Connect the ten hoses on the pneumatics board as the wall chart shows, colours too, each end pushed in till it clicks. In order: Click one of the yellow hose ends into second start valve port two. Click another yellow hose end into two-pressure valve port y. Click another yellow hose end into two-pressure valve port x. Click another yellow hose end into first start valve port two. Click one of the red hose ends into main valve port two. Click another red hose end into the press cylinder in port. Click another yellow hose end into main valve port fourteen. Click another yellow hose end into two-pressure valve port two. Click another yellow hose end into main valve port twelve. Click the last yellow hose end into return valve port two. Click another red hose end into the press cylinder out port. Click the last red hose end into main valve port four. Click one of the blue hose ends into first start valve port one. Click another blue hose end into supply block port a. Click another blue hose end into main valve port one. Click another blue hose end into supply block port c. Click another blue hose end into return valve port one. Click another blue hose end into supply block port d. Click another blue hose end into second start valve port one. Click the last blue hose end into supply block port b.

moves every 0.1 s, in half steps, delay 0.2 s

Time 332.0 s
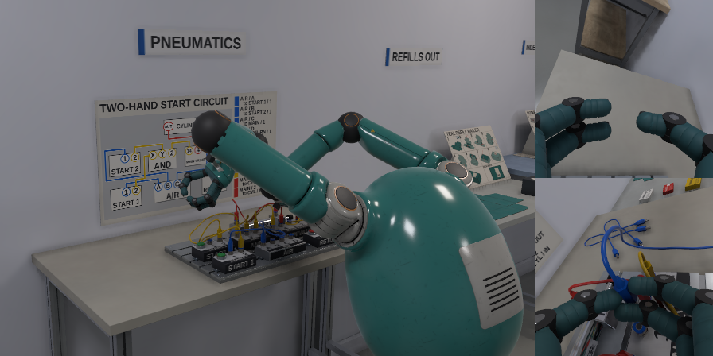C514 R525635702532544584580534451000t500490631i512511632m488498627e565568674 L450607614423557470444463574021t500520630i512481631m488482630e472554563

R496520499t500511493i500487494
R498520499
R500516500
R500512500
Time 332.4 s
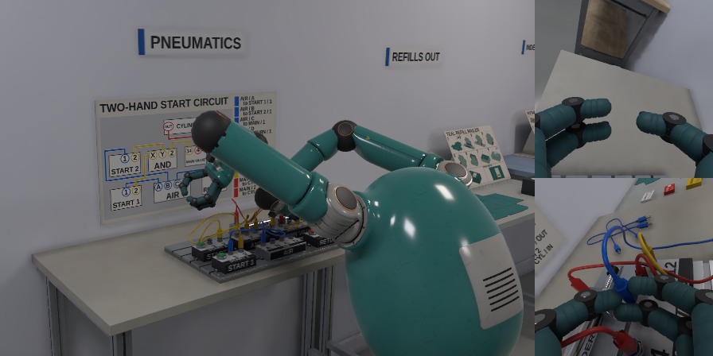C514 R523639700533540585580536452000t500490631i512511632m488498627e561573672 L450606614423557470444463574021t500520630i512481631m488482630e472554563

R500512500
R500514500
R500514500
R500516500t500512491i500484492m500497498
